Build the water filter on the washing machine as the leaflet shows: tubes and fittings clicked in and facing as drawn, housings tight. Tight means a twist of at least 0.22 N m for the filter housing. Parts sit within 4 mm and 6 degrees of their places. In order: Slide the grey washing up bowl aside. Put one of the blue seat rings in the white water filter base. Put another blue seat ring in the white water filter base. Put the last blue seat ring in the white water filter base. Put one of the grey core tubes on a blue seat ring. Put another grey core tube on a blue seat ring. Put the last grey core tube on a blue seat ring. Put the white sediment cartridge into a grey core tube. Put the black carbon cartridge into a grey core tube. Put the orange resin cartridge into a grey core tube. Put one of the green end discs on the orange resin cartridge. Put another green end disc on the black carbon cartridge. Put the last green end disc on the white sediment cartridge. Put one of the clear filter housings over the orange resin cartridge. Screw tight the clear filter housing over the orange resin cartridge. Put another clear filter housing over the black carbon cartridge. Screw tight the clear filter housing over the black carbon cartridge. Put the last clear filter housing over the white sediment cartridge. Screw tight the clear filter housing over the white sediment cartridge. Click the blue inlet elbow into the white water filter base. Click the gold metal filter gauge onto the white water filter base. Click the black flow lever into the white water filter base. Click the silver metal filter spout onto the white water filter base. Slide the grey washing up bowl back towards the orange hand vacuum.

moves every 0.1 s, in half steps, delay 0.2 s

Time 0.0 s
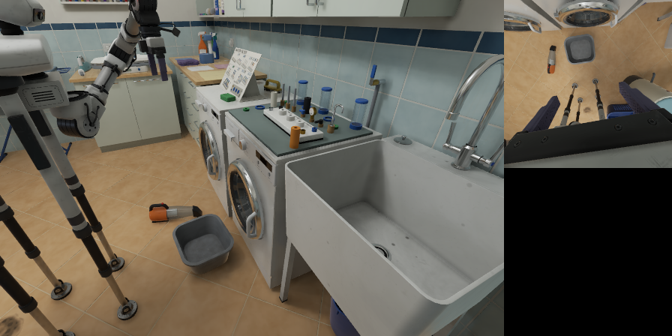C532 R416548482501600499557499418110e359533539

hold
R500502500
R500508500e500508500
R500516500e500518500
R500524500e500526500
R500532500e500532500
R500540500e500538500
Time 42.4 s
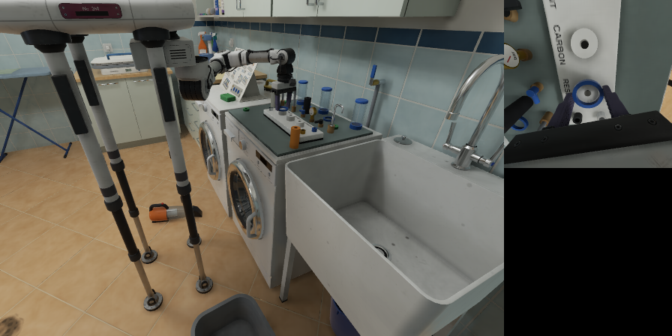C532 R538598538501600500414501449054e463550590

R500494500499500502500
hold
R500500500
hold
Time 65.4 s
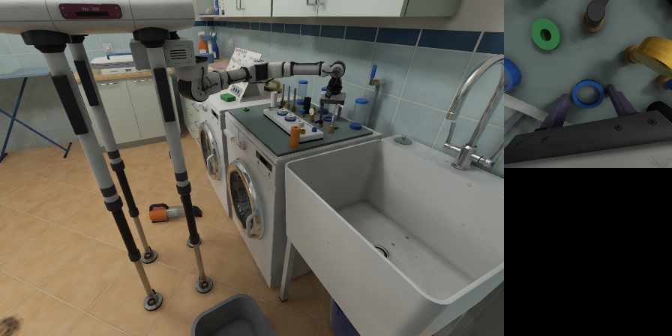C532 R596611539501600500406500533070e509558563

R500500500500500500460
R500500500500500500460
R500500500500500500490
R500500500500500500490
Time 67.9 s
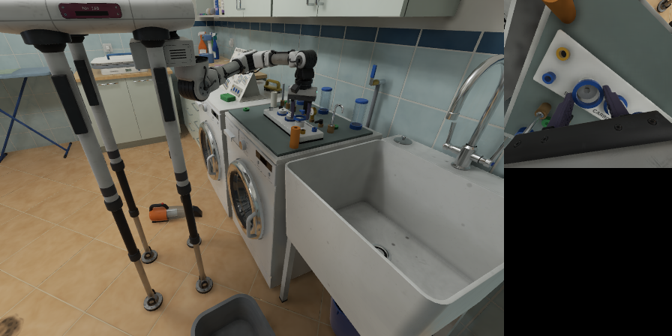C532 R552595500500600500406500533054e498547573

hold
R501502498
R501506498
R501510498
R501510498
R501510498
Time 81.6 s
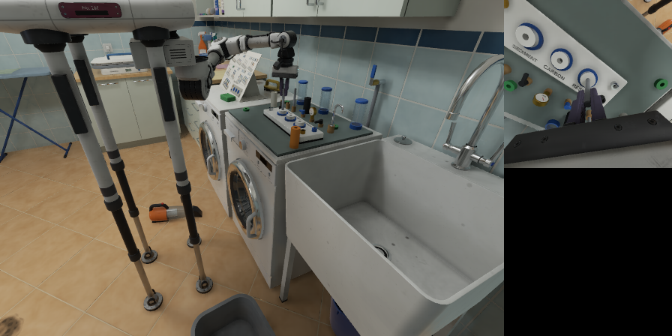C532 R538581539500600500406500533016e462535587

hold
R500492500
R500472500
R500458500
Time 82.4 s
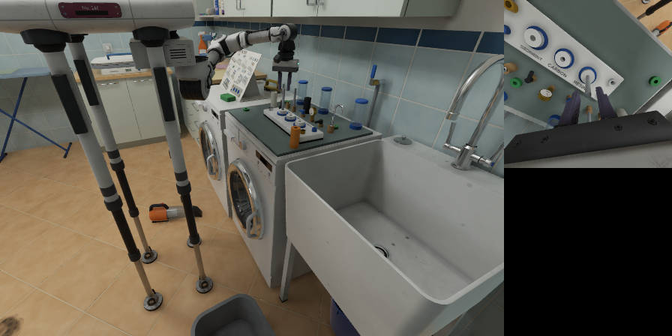C532 R538572539500600500406500533030e462532586

R507496573e480510508
R511498591e478514509
R513498603e479516510
R514502607e485514507
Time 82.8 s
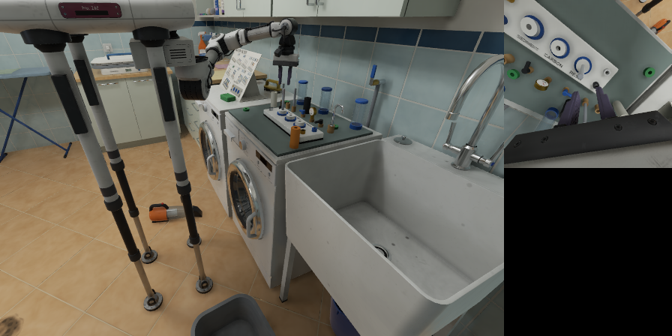C532 R539570552499600499406500533030e458533587

R512506611e489514507
R511510609e490502503
R512514600e492486497
R510516589503500499500e499492497
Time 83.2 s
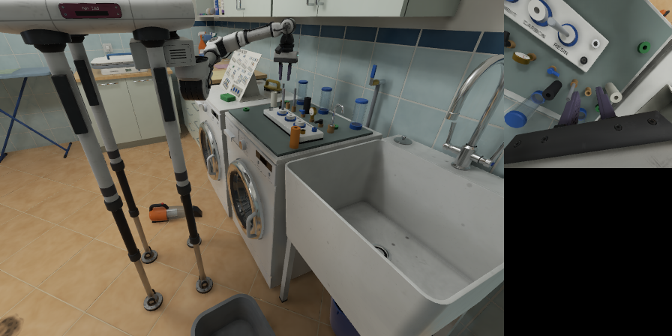C532 R542570575499600499406499533030e456535589

R509518574e504506501
R508522558e506512502
R506520541
R504516525
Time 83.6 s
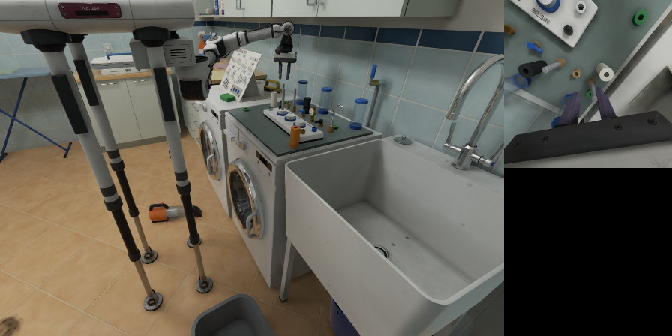C532 R544574594499600500406500533030e456535589

hold
R501502503
hold
hold
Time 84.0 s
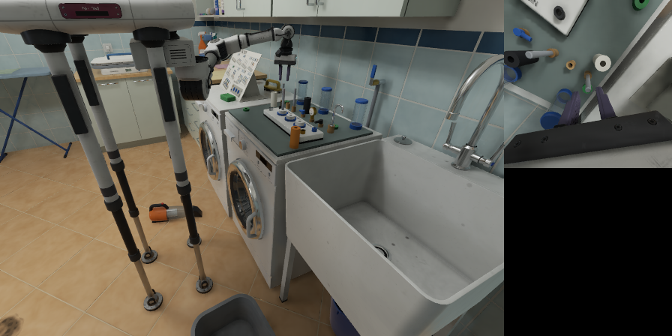C532 R545577598500600500406500533030e457537589

hold
R500518500
R499538502
R499546502
R499544502e492518505
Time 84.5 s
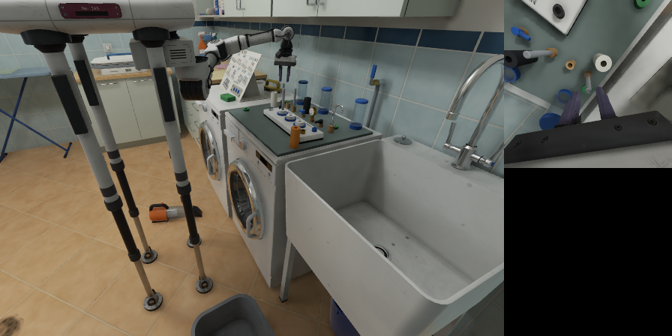C532 R545581598500600500406500533030e456539590

R500534500e492512504
R500524500e495510502
R500514500
hold
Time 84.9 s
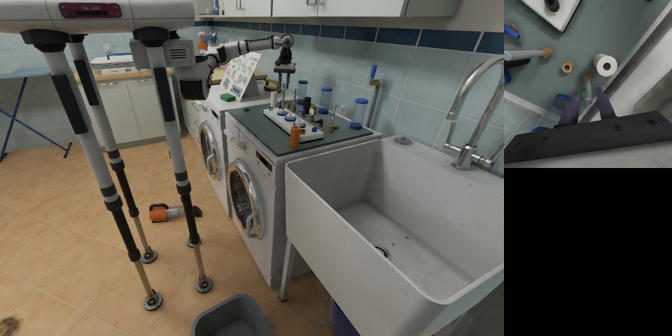C532 R545588599500600500406500533030e455542590

hold
R500498500500498500470
hold
hold
hold
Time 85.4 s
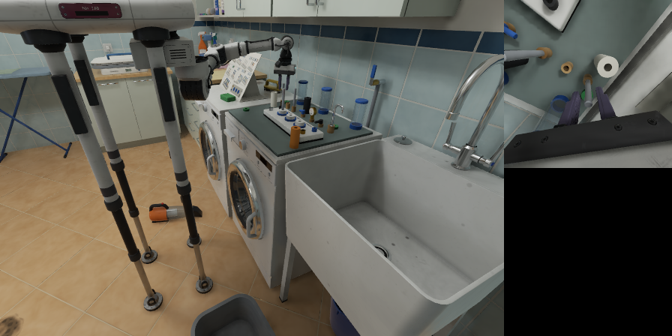C532 R545589599499600500405499532030e456543590

hold
hold
hold
hold
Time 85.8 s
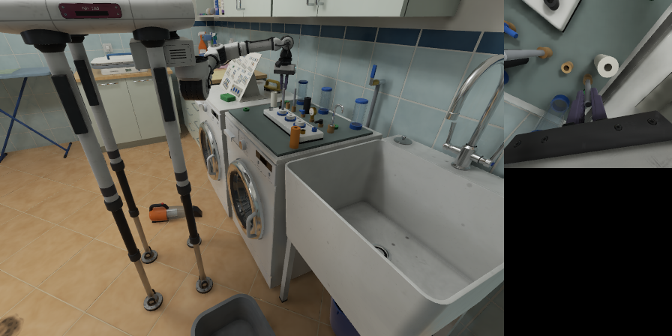C532 R545589599500600500405500532011e456543590

R500498500
R500486500499500497500
R500472500
R499464502
R501460498
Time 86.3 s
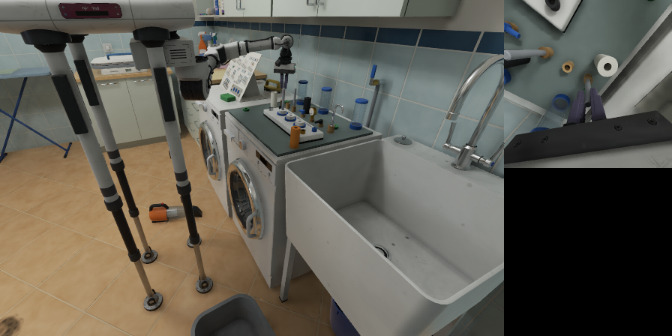C532 R545586599501600500405501532011e455542590

R500466487e502476494
R498474471
R495476449
R496476430
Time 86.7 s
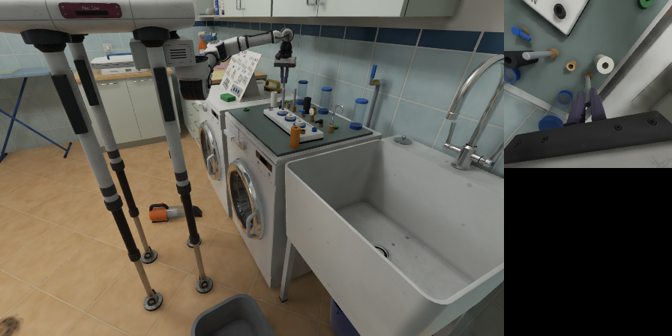C532 R545578596501600500405501532011e455537589

R498476414e503476492
R498474401
R500474396
R503480394e521478489
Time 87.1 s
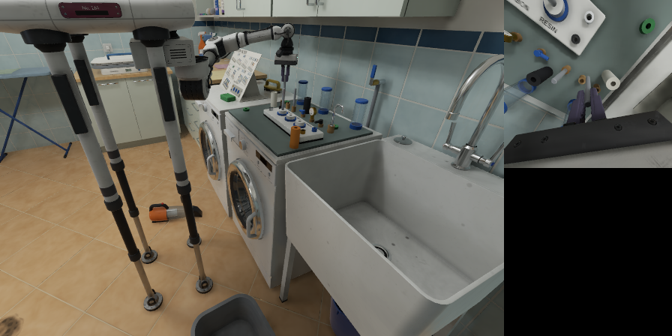C532 R544573577501600500405501532011e455533588

R503484393e526476486
R503488393e533480485
R505494393e538482484
R506500396e540484483
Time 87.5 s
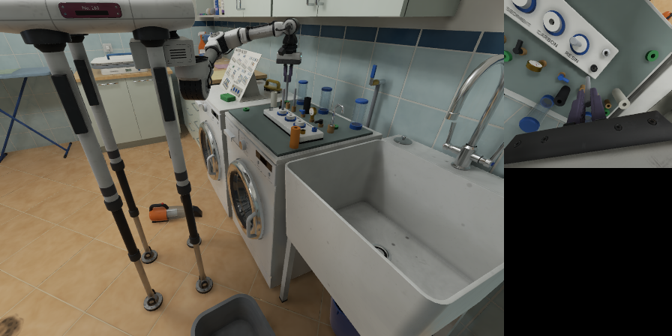C532 R545569554501600500405501532011e461529585

R504506403e541486481
R503508411e539488480
R502510426497500501500e536492483
R501510441
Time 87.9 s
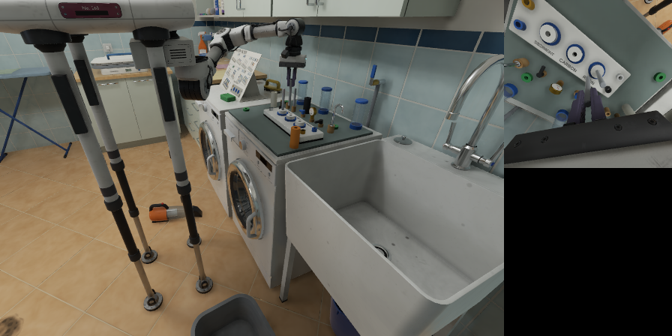C532 R545570533501600500405501532011e470525581

R501512458
R501510473e520514497
R501506485e512516502
hold
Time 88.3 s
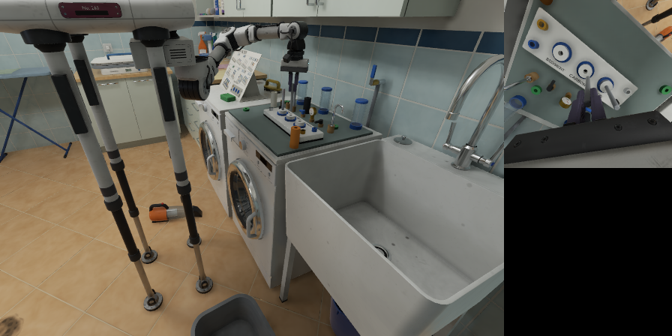C532 R546572522500600499405500532011e475526579

hold
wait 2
R501502498
R498504495
R497504490502500501500
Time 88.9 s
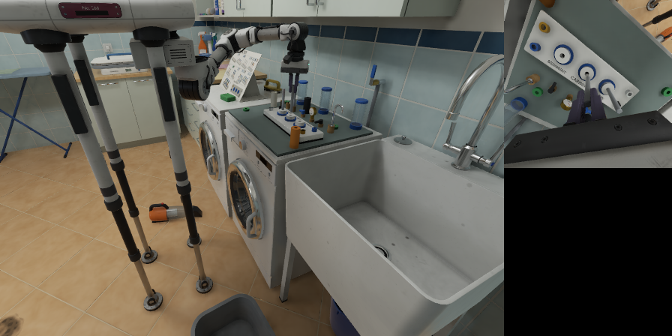C532 R546573522500600498405501532011e476527579

R497504490
R498506493
R500510496
R499510497
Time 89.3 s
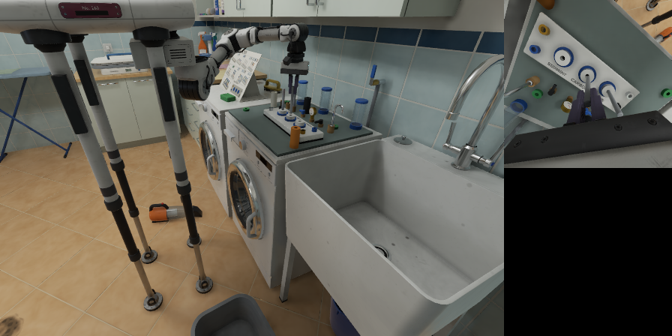C532 R545574520500600499405500532011e477527579

R501510498
R500512500
R500512500
R500510500
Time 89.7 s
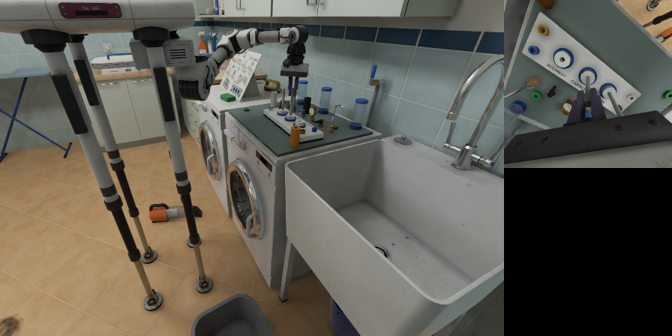C532 R545576519500600499405500532011e477528579

R500510500
R500512500
R500512500
R500510500
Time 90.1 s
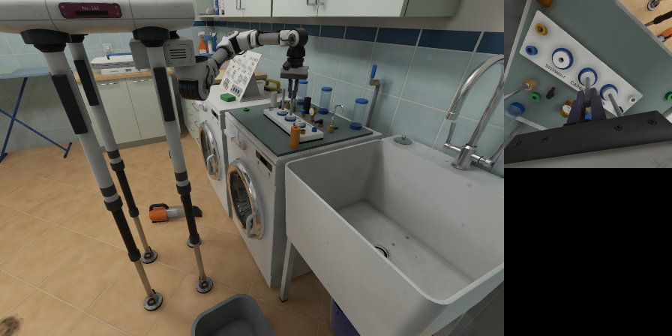C532 R545579519500600499405500532011e478529580

R500510500
R500510500e500500500
R500512500e498498499
R500516500
